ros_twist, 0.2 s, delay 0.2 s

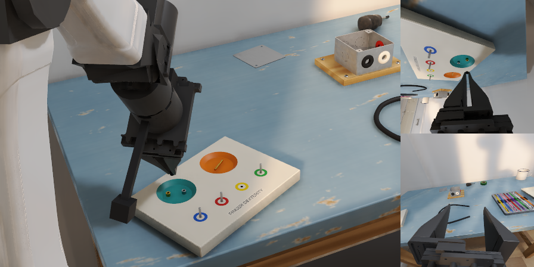R 230 -438 177, 98 -5 -19, -9 -97 -21, 75. L 399 82 49, 50 -34 -79, 58 82 1, 5. Camera -231 254 513, 80 -28 -54, -37 -93 -7

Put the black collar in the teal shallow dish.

right_twist: {linear: {x: 0.000, y: 0.000, z: 0.000}, angular: {x: 0.00, y: 0.00, z: 0.00}}
right_gripper: {position: 0.075}
left_twist: {linear: {x: -0.004, y: 0.006, z: -0.018}, angular: {x: 0.02, y: 0.01, z: 0.01}}
left_gripper: {position: 0.003}
